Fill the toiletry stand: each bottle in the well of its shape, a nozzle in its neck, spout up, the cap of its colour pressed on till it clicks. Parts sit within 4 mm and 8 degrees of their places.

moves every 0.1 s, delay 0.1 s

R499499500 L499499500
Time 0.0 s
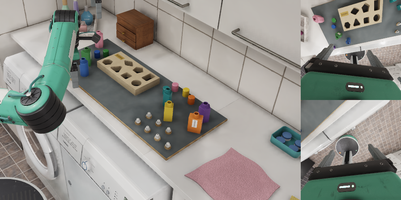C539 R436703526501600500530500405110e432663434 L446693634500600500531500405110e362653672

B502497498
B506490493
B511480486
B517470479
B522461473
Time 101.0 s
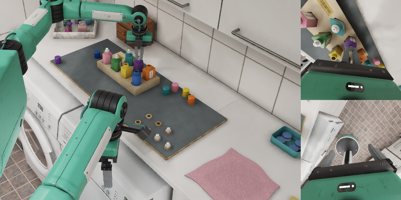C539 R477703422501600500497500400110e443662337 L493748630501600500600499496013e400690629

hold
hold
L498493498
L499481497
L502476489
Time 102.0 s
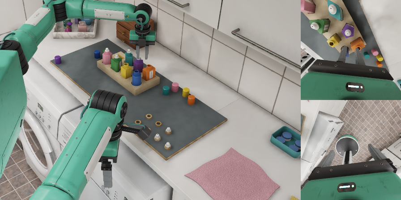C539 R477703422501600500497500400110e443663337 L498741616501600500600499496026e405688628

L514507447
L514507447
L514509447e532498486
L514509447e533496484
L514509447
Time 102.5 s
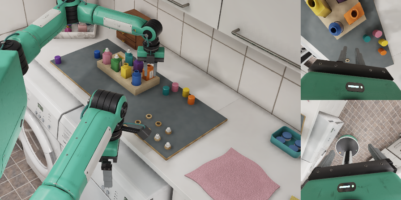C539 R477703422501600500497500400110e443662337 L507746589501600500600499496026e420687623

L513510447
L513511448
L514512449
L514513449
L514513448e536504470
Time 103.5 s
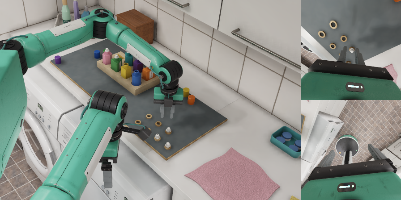C539 R477703422501600500497500400110e443663337 L524761537501600501600499496026e456690597

L502512489
L500509496
L499503499500500500500
hold
hold
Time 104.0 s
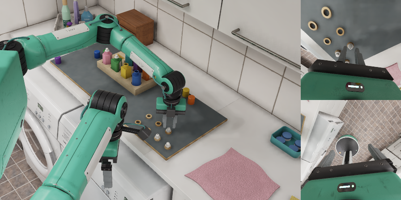C539 R477703422501600500497500400110e443662337 L526765532501600500600499496026e458692594

L499499500
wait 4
L499499501
hold
hold
hold
L498505501
L498510501
L499511501
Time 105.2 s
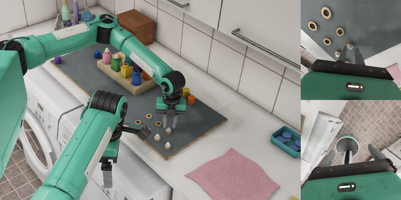C539 R477703422501600500497500400110e443662337 L526767533501600500600499496026e458693594

L499508500
L499504500
L499502499
hold
hold
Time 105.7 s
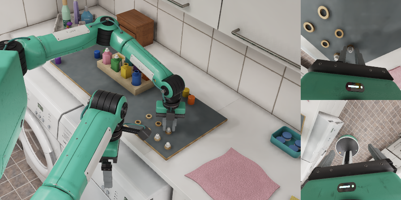C539 R477703422501600500497500400110e443662337 L526770533501600500600499496026e458694594

L499498500500500500474
hold
hold
hold
L499497500
L499485500
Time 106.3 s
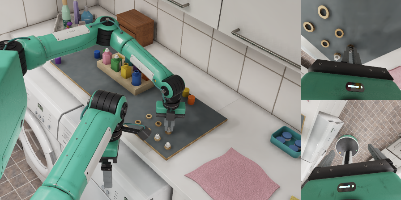C539 R477703422501600500497500400110e443662337 L526770533500600500600500496011e458694594

L498471502
L494465510
L488467520
L482472534
L477477545e469490532
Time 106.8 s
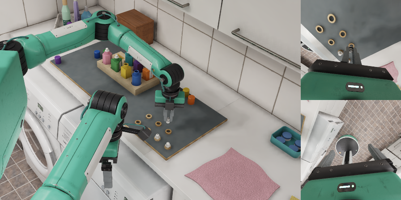C539 R477703422501600500497500400110e443662337 L524758537501600500600499496011e455689599

L474482550e465492533
L473483551e463494531
L473484551
L473485551
L473486551
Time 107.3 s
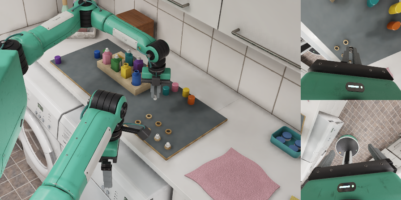C539 R477703422501600500497500400110e443662337 L509747564501600500600499496011e429686618

L473487551
L473487551
L473488551
L473489552
L473490551
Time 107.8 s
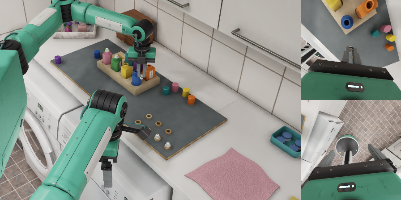C539 R477703422501600500497500400110e443662337 L495742588501600500600499496011e410687627

L474492549
L475494546
L479498539
L484502530
L489506519
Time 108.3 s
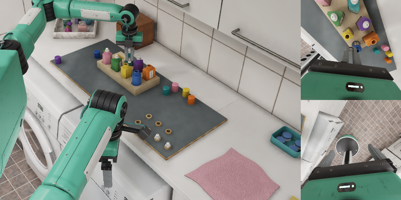C539 R477703422501600500497500400110e443662337 L481739614501600500600499496011e388690631

L493508509
L497505503
hold
L499499499
hold
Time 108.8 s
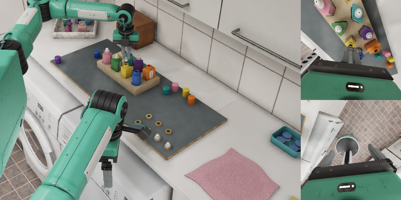C539 R477703422501600500497500400110e443662337 L479742618501600500600500496011e386690631

hold
hold
hold
hold
L499498497
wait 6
L499504499
L499510499500500499500
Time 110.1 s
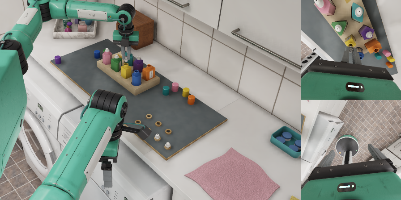C539 R477703422501600500497500400110e443662337 L479742618501600500600500496011e386690631

L499513499
L499512499
L499509499
L499506499
L499503499
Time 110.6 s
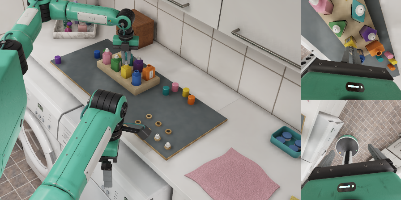C539 R477703422501600500497500400110e443662337 L479748618501600500600499496011e386690631

hold
hold
hold
L499500499500500500515
hold
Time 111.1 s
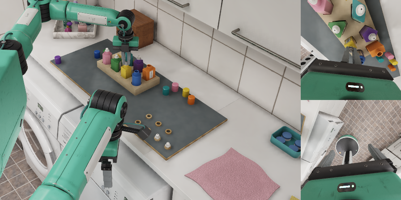C539 R477703422501600500497500400110e443662337 L479749618501600500600499496013e386690631

hold
hold
L499492498
L500480497
L502476490
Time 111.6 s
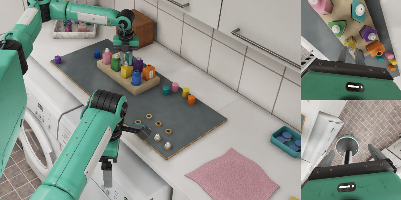C539 R477703422501600500497500400110e443662337 L479747618501600500600499496026e386690631

L506482477
L511491464
L515498454
L516503449
Re501500502 L515506447e537494492
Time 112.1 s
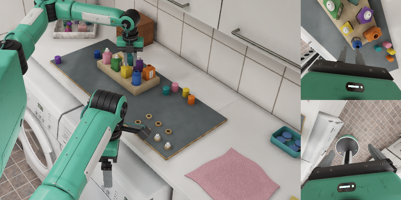C539 R477703422501600500497500400110e443662337 L485742602501600501600499496026e394690630

L515507447e538492490
L516507448
L515509448
L515509449499500500500
L516510448
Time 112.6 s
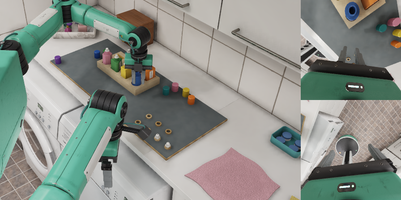C539 R477703422501600500497500400110e443662337 L496747573501600500600499496026e418687624

L516511449
L516511449500500500500e543497475
L515512449
L515512449
L515513449
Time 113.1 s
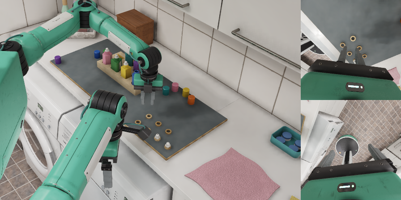C539 R477703422501600500497500400110e443663337 L505753549500600500600500496026e436686615

L515514452
L514514456
L511515463
L508514471
L505514480
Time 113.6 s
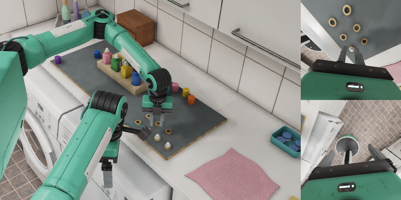C539 R477703422501600500497500400110e443663337 L513761525500600500600500496026e456691597

L503512490
L500508496
L499503499
L499500500500500500500
hold
